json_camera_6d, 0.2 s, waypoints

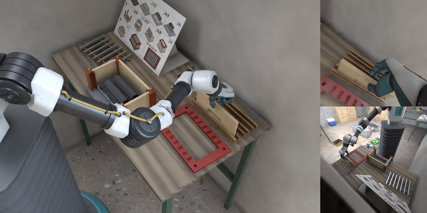R 227 -13 1280, -1 65 76, 81 -44 39, 23, tips 15 28 125, 24 65 125, 6 66 125, -10 40 66, -22 39 60. Base. Camera 1071, 0 -65 -76
{"arm": {"position": [0.227, -0.013, 1.280], "rotation": [-0.589, -0.614, 0.525, 0.808, -0.443, 0.387], "gripper": 0.023, "thumb": [0.015, 0.028, 0.125], "index": [0.024, 0.065, 0.125], "middle": [0.006, 0.066, 0.125], "ring": [-0.010, 0.040, 0.066], "little": [-0.022, 0.039, 0.060]}, "base": [0.000, 0.000, 0.000]}

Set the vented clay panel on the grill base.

{"arm": {"position": [0.227, -0.007, 1.288], "rotation": [-0.589, -0.615, 0.524, 0.808, -0.444, 0.387], "gripper": 0.023, "thumb": [0.015, 0.027, 0.125], "index": [0.024, 0.066, 0.125], "middle": [0.006, 0.066, 0.125], "ring": [-0.010, 0.040, 0.066], "little": [-0.021, 0.039, 0.059]}, "base": [0.000, 0.000, 0.000]}
